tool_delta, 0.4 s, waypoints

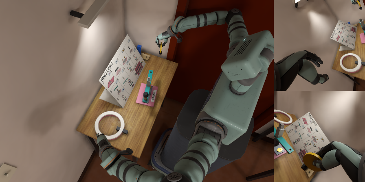R 163 1042 925, 0 100 0, -100 0 10, 3, tips 14 31 104, 20 46 106, 5 46 105. L -140 955 266, -10 98 14, 55 17 -82, 33, tips 13 -16 104, 20 -62 105, 6 -62 105. Base. Camera 1364, 1 87 49, 100 -1 0

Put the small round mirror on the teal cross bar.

R533510509500501447497t502514495i498491497m499493497 L500500499500500500499t500500500i500500500m500501500 B500500500
